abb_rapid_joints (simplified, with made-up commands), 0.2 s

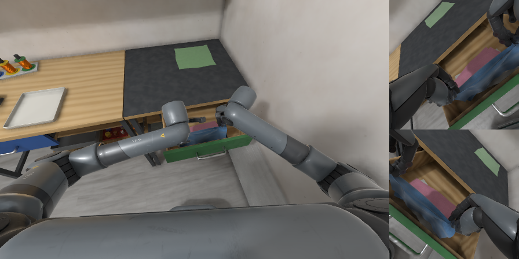R joints 20 43 -40 115 32 -80 37, 506 -154 817, -24 -7 -97, 93 25 -25, 0, tips 15 47 121, 24 56 125, 6 60 122, -14 43 56. L joints 35 36 -64 116 24 -91 81, 468 33 817, -24 -2 -97, -97 -10 24, 0, tips 14 -49 120, 24 -53 124, 6 -59 122, -14 -43 56. Torso joints 649. Base. Head -3 57. Camera 119 -4 1391, 54 -3 -84, -5 -100 0
T_ROB_R: MoveAbsJ [19.5,42.9,-39.6,115.5,32.2,-80.2,36.8], v10, fine, tool0;
T_ROB_R: g_MoveTo 0.0;
T_ROB_R: Set_thumb [14.7,47.2,120.8];
T_ROB_R: Set_index [24.3,55.9,125.0];
T_ROB_R: Set_middle [5.6,60.3,122.1];
T_ROB_R: Set_ring [-13.6,43.2,56.1];
T_ROB_L: MoveAbsJ [35.2,36.3,-63.8,116.1,24.1,-91.0,81.2], v10, fine, tool0;
T_ROB_L: g_MoveTo 0.0;
T_ROB_L: Set_thumb [14.0,-48.6,120.0];
T_ROB_L: Set_index [24.0,-52.6,123.6];
T_ROB_L: Set_middle [5.6,-59.5,122.1];
T_ROB_L: Set_ring [-13.6,-42.7,56.0];
Set_torso [649.5];
Set_base [0.0,0.0,0.0];
Set_head [-2.9,57.3];

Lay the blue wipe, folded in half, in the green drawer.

T_ROB_R: MoveAbsJ [18.2,42.5,-40.3,114.2,28.9,-75.7,36.9], v80, fine, tool0;
T_ROB_R: Set_thumb [20.3,69.0,109.3];
T_ROB_R: Set_index [23.3,38.2,117.1];
T_ROB_R: Set_middle [5.6,53.5,119.5];
T_ROB_R: Set_ring [-13.4,43.3,56.1];
T_ROB_L: MoveAbsJ [34.8,36.4,-65.5,114.5,20.0,-88.4,81.9], v80, fine, tool0;
T_ROB_L: Set_thumb [20.7,-68.1,109.3];
T_ROB_L: Set_index [23.4,-40.2,117.3];
T_ROB_L: Set_middle [5.6,-52.3,118.8];
T_ROB_L: Set_ring [-13.4,-42.7,56.0];
